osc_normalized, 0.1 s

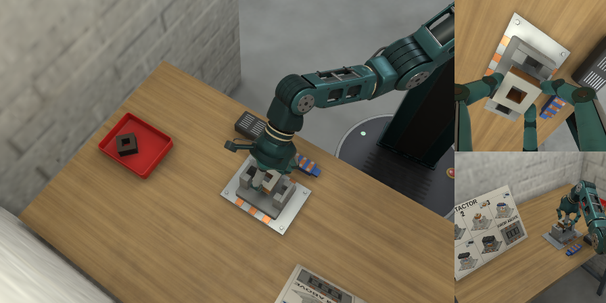R 573 -333 100, 1 -3 -100, -100 5 -1, 49, tips 0 -50 152, 22 13 152, -20 12 151. Base. Camera 966 -164 1047, -37 -27 -89, -50 86 -5

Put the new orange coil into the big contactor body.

[0.001, -0.001, -0.007, 0.000, 0.000, 0.000, 0.54, 0.000, 0.000, 0.000, 0.000, 0.000, 0.000, 0.000, 0.000, 0.000, 0.000, 0.000, 0.000]
